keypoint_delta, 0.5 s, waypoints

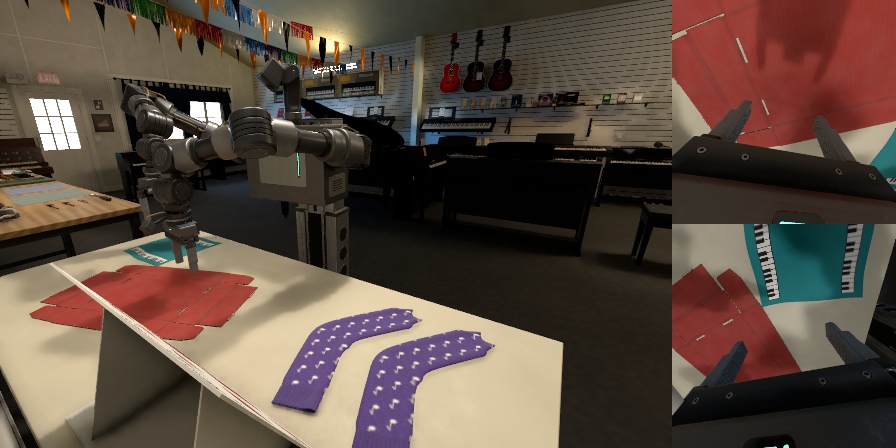R -584 272 1022, 0 100 0, 46 0 89, 110. L -428 365 806, 0 100 0, -74 0 68, 87. Base. Camera 1254, -1 30 95, 100 2 0

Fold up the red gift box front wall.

R500500500 L486540481482499464515500534 B500500500
